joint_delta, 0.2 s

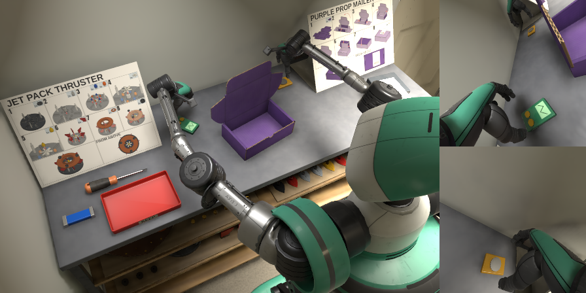R joints 88 12 -64 33 38 -68 35, 755 -222 85, -4 -13 -99, 96 -27 0, 79, tips 14 0 124, 24 94 125, 6 93 125, -10 40 66, -21 39 59. L joints 87 23 -61 33 89 -65 -54, 725 223 83, 12 7 -99, -59 81 -1, 70, tips 15 -5 125, 23 -89 126, 6 -89 126, -10 -40 66, -22 -39 60. Torso joints 239. Base. Camera -149 503 1035, 55 -27 -79, -43 -90 1

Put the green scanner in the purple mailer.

R500500500499500500500499t500501500i500500500m500500500r500500500l500500500 L454532491567500533523499t500500500i500500500m500500500r500500500l500500500 B500500500
